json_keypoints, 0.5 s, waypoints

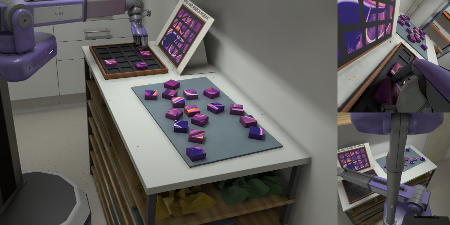R 422 579 38, 0 0 -100, 57 -82 0, 45, tips 16 17 122, 23 78 123, 6 77 123, -8 29 64, -17 31 56. Base. Camera 916 -1380 827, -15 85 -50, 98 20 5
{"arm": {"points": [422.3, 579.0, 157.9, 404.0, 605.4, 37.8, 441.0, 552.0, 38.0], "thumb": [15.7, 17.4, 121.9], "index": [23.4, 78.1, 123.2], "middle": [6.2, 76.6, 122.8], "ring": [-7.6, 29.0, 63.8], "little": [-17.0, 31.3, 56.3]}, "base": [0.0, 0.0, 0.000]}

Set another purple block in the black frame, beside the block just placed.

{"arm": {"points": [421.9, 579.4, 154.8, 402.7, 607.1, 34.8, 441.5, 551.2, 34.9], "thumb": [15.8, 15.3, 121.9], "index": [23.5, 79.3, 123.2], "middle": [5.9, 78.6, 122.8], "ring": [-7.6, 29.0, 62.9], "little": [-16.6, 31.4, 57.0]}, "base": [0.0, 0.2, 0.000]}
